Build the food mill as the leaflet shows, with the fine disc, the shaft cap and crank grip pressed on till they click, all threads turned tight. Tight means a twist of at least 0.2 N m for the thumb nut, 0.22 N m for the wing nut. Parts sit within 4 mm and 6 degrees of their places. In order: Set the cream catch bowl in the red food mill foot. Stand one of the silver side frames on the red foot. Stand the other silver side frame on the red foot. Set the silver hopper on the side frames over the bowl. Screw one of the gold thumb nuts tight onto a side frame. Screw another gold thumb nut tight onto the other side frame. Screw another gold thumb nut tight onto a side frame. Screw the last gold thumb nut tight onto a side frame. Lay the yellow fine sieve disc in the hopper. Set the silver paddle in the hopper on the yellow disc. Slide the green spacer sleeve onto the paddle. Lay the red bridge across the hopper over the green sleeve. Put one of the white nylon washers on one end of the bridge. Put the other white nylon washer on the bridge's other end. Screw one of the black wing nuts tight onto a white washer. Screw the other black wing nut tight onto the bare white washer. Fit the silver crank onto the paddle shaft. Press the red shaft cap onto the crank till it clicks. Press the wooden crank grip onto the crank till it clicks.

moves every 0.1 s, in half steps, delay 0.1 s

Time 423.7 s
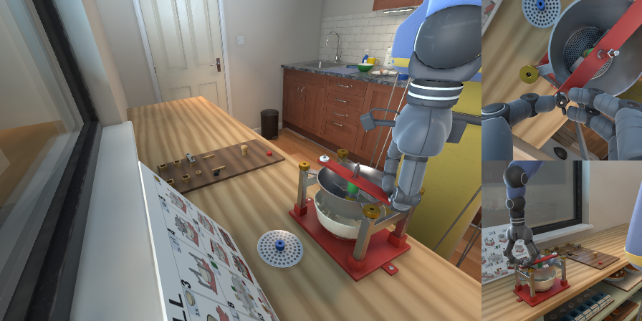C529 R566571334500600500549500587015t500481658i515518660m485518660e525415406

Rt500503500i500495500m500500499
Rt500498500i500495500m500500499
Ri500495500
R504498499500510500500i500495500
R504498499500526500500t500502499i500499499m500498499
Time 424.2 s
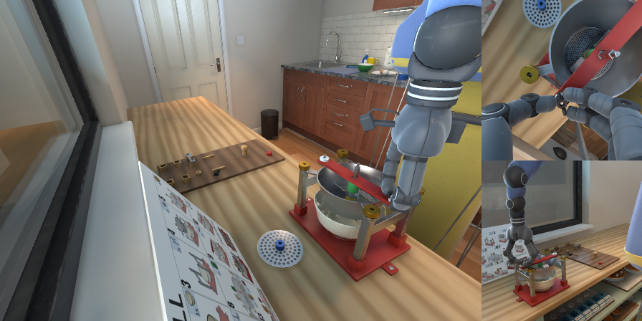C529 R566571334500600500549500587011t500481658i515510660m485518660e525415406

R502498500500558500500t500508496i500496497m500494497
R502498500500584502500t500514493i500492494m500489494e479536513
R504498499500584502500t500516491i500489493m500485492
R504498499500566500500t500514492i500491495
R504496501500556500500t500514492i500490495m500485493e486522511
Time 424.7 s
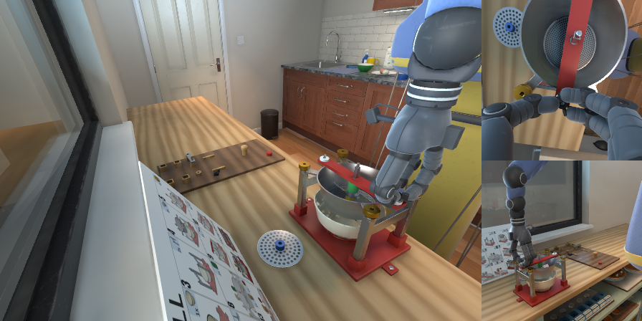C529 R566571334500600500589500546004t500485657i515507658m485517660e522421408

R504496501500554500500
R506496499500552500500t500511494i500492496m500487494
R506498499500552500500i500493496
R504498499500552500500t500513493i500492495m500486493e495518503
R504498499500554500500t500514492i500491495m500485492
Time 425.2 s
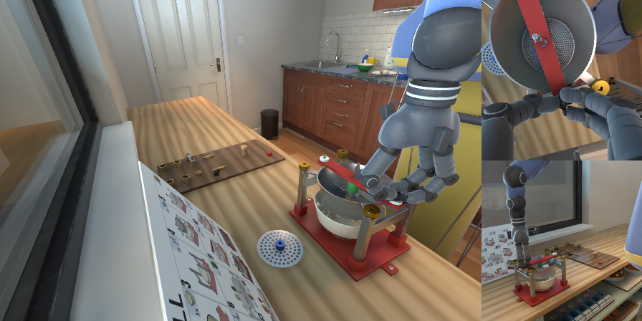C529 R566571334500600500600500500004t500485657i515506658m485517660e518427411

R504498499500554500500t500513492
R504498499500554500500t500510494i500494496m500488494
R504498499500552500500t500512493i500493495m500486493
R504498499500552500500t500510495i500494497m500488494
R504496499500552500500t500512494i500493496m500486493e493518506
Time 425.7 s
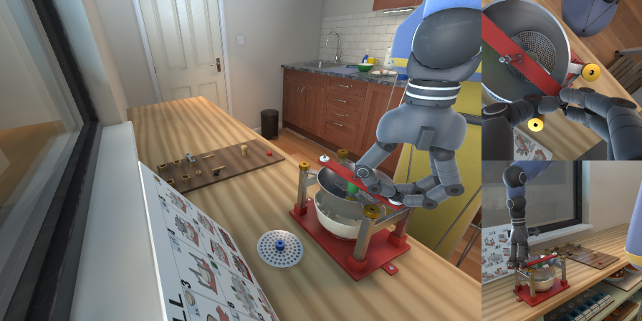C529 R566571334501600500589499454004t500485657i515506658m485517660e516432413

R504496499500554502500t500513492i500491495m500485492
R504498499500554502500t500514491i500491494m500484491
R504498499500554500500
R504498499500554500500e492522508
R504496499500554500500
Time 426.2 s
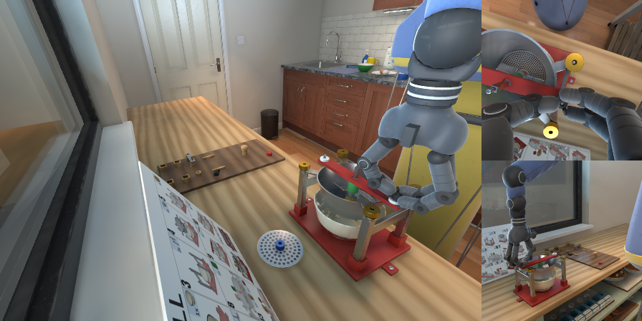C529 R566571334500600500558500418004t500485657i515505658m485517661e514437415

R504496499500554500500
R504496499500552500500e494518508
R504496499500540500500
R504496499500528500500
R504496499500522500500
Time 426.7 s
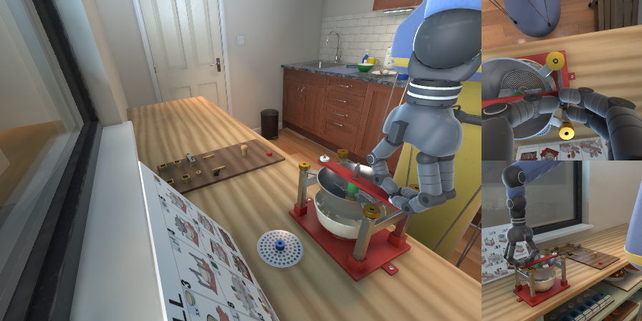C529 R566571335500600500520500402004t500485657i515505658m485518661e513441416

R504496499500520500500
R504496499500518500500
R504496499500518500500
R504496499500520500500t500514492i500493495m500481490
R504498499500496500500
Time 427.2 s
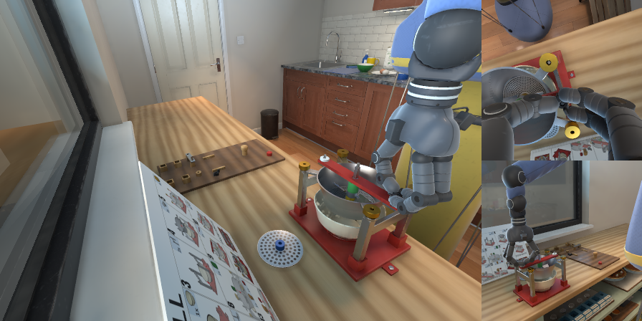C529 R566571335500600500504500400004t500485657i515505658m485519661e513443416

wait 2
R502498500
hold
Rt500509495i500495497m500488494
R502496500t500502499i500499499m500497499
Rt500499500i500501500m500501500
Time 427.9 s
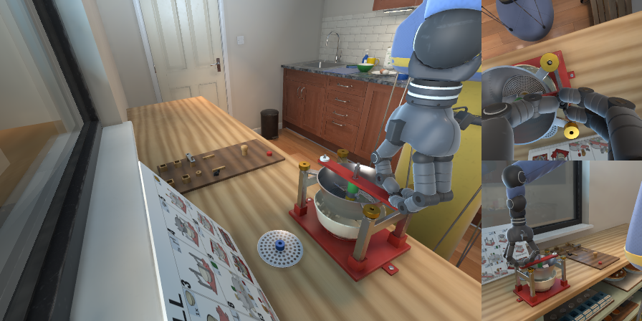C529 R566571335500600500508500400004t500485657i515505659m485518661e513443416

R502494500t500498500i500503500m500502500
Rt500497500i500504500m500503500
R502494500t500495500i500507499m500504499
R504494499t500491500i500516500m500507499
Rt500495500i500516501m500503499
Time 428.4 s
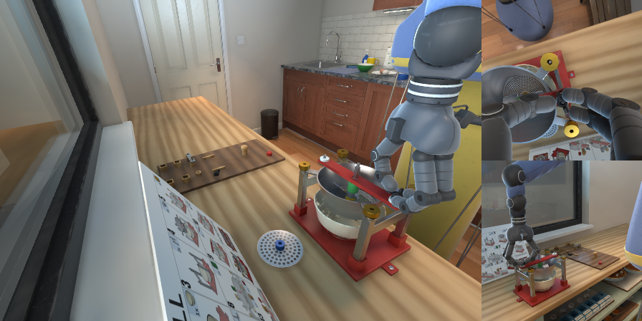C529 R566570335500600500508500400015t500479658i515511658m485523661e513443417

R504490499i500510502
R502472500t500496501i500507501m500501500
R497458503
R480458511e493468522
R456470521500498500500
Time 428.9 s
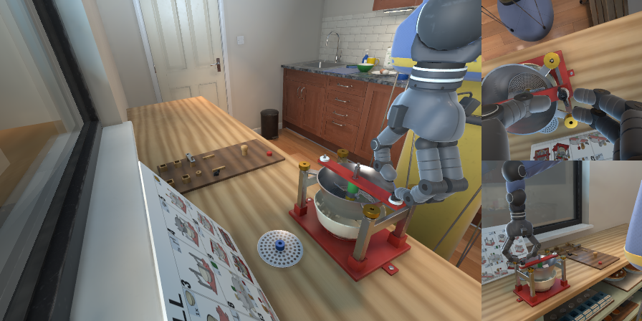C529 R565564335500600499508499400032t500472659i515526660m485527660e512440418

R426482536500492500500
R405496549500484500500
R395508558500476500500e467496584
R394516562502470500500e470494583
R397522568502466501500e471496587
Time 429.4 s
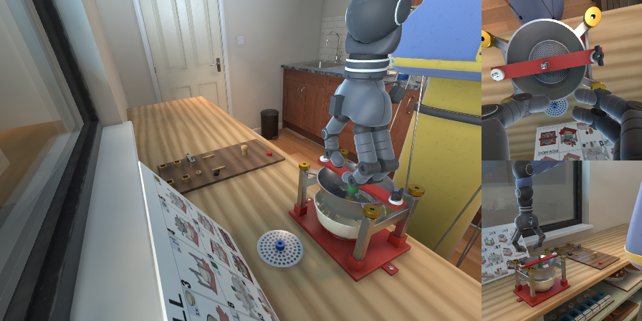C529 R543563347500600499521499402033t500472659i515527660m485527660e505435435

R404526570500464502500e476504582
R407530576500464502500e477506586
R412536579500464500500e481510583
R417542583500464500500e482514587
R422544586500464502500e484516582
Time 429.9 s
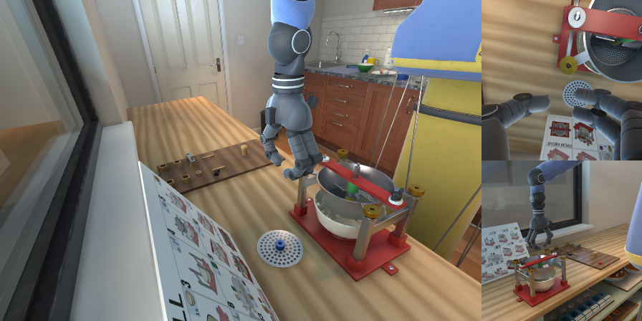C529 R518572367501600500551499414033t500471659i515527660m485527660e499435457

R427546591500464502500e488518579
R430546593500464502500e490518580
R432546594500462500500e494514578
R434546594500462500500e494538588
R433546592500464502500e494568606
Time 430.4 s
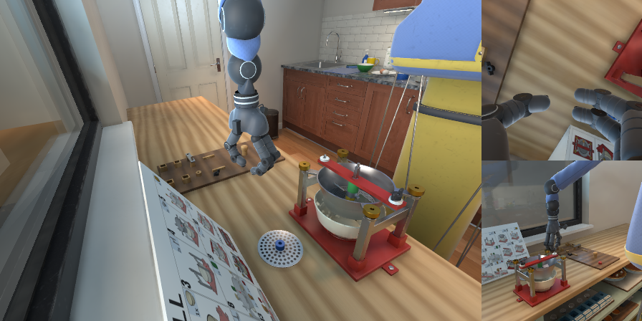C529 R498584391501600500577499436033t500471659i515527660m485527660e496438478

R430548595500466502500e498572605
R428544593500468502500
R426542587500474502500e506544577
R432538578500484502500e508550568
R438534566500492500500
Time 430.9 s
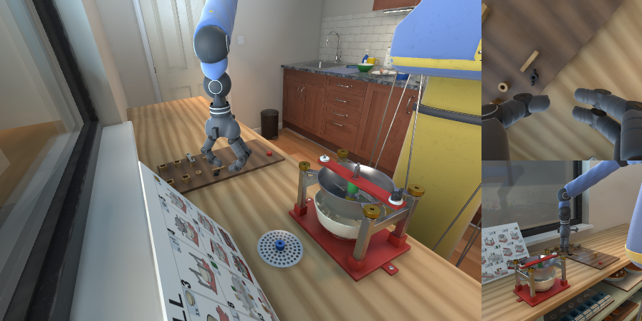C529 R479597415500600500591500459033t500471659i515527660m485527660e496452502

R453526546
R472520527
R492510508
R500500500
hold
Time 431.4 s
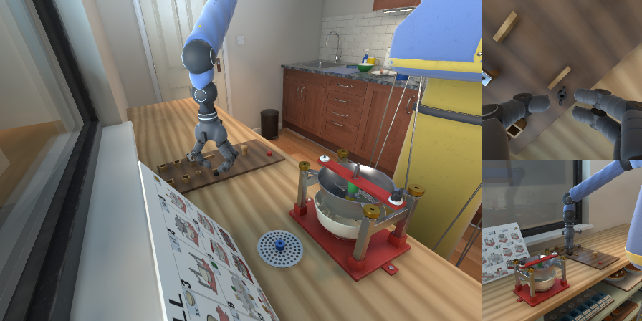C529 R470603424501600500592499461033t500471659i515527660m485527660e497458510

hold
hold
R502512500500498502500e500506490
R503526497500496502500e499514486
R503532497e498520484
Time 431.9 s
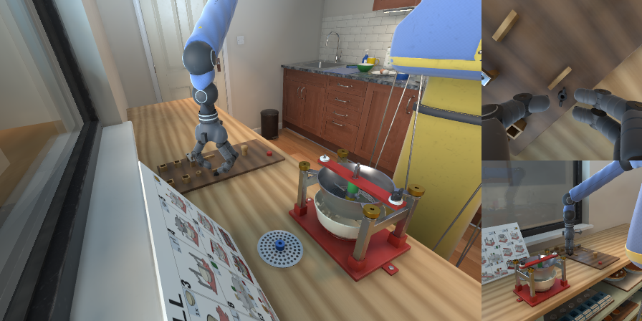C529 R470605424500600500592500462033t500471659i515527660m485527660e497458510

R504532499t500507500i500496500m500496500e500524492
R502514500i500495500m500495500e501514498
R504504501t500506500i500495500m500495500e500508498
Ri500495500m500495500
Ri500495500m500495500
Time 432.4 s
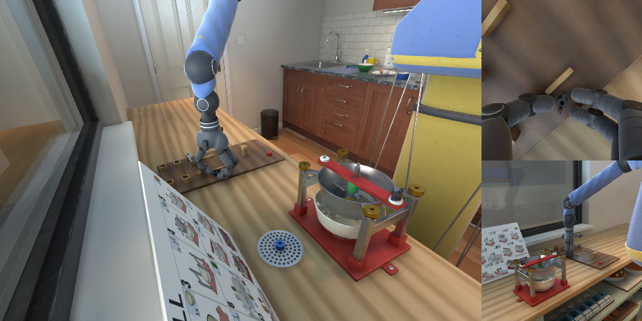C529 R470610424500600500593500463021t500478658i515522660m485522660e497460507

Rt500502500i500496500m500495500
Rt500503500i500495500m500495500
Rt500503500m500496500
Rt500503501i500496501m500496501
Rt500503501i500496501m500496501
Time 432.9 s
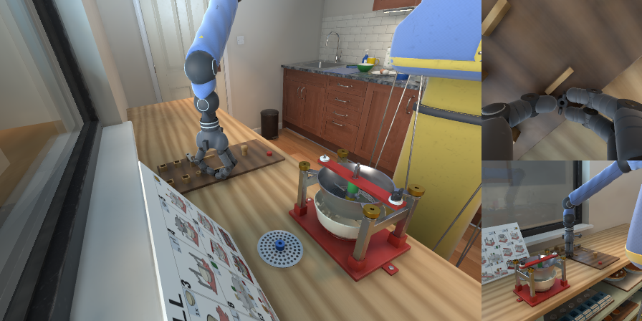C529 R470610424500600500593500463011t500482658i515516660m485515659e497461507

Rt500504500i500496500m500496500
Rt500499500i500501500m500495500
Rt500501499i500499499m500499499
Rt500502498i500497499m500499499
Rt500504498i500496499m500499499
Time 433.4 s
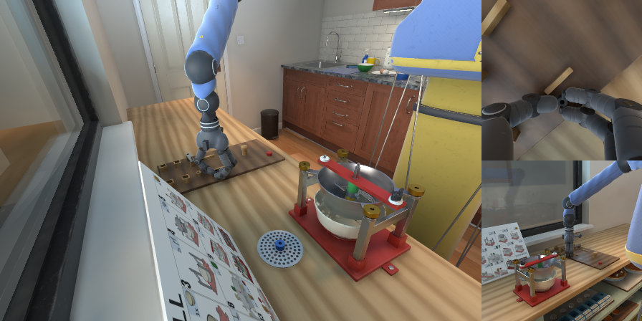C529 R470610424500600500593500463007t500483658i515514660m485511660e497461507

hold
hold
Rt500504499
R502496500
hold
R504494499
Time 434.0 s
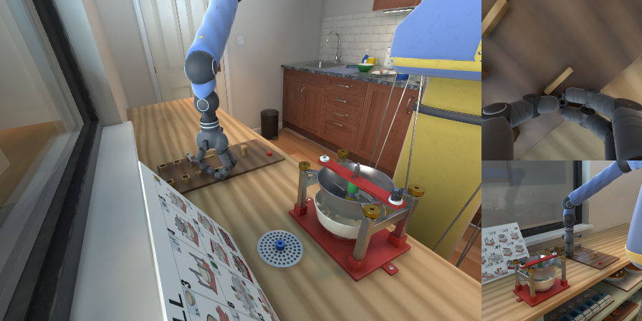C529 R470610424500600500593500463006t500484658i515513660m485511659e497461507

R506490499m500498499
R510476498t500502499
R519460491500496500500
R542444480498482500500
R566438468500462500500
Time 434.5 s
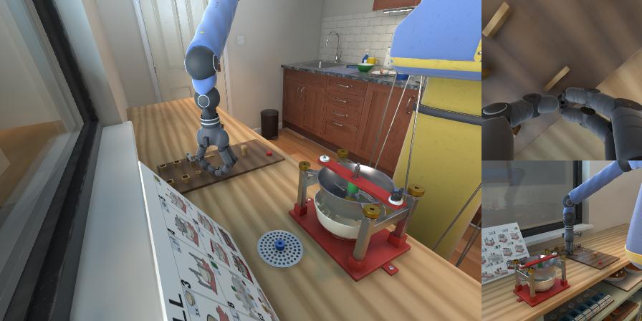C529 R472606423500600500593500463006t500484658i515513660m485511660e497458508

R577440461500440498500m500499500e496458484
R575448462500424498500m500498499e496458476
R572452464498416499500t500503498i500496498e498470484
R570456465498414499500t500504498e499492494
R570458465498414499500e499496486
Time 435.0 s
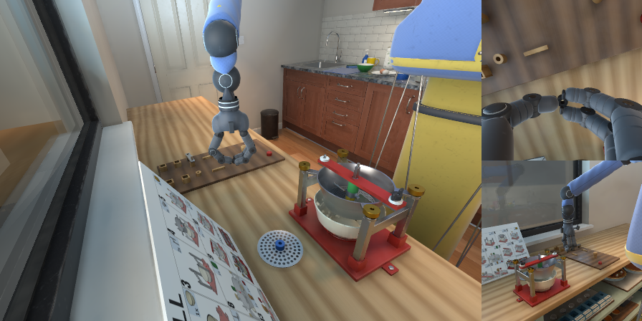C529 R489592414500600498599500517006t500484658i515513660m485512660e497448506

R570458467498414499500i500495498m500497499e498482476
R572458464498414499500e498468466
R571458463498416499500
R572462464498416500500
R570462465496416501500
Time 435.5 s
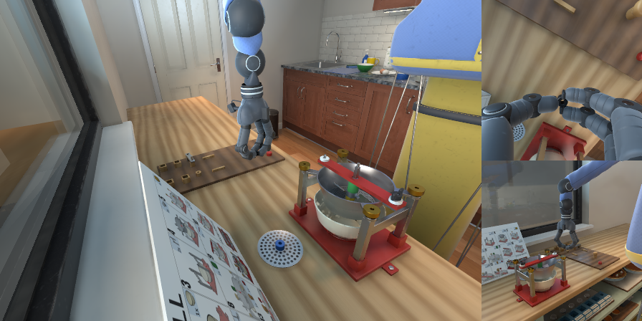C529 R507582405502600497558501581005t500484658i515513660m485511660e496442499

R572462466496416499500e501468463
R572462466496416499500e502466458
R572464464496416501500e502468456
R573464462496414501500e503470452
R579466461496416501500e504472448
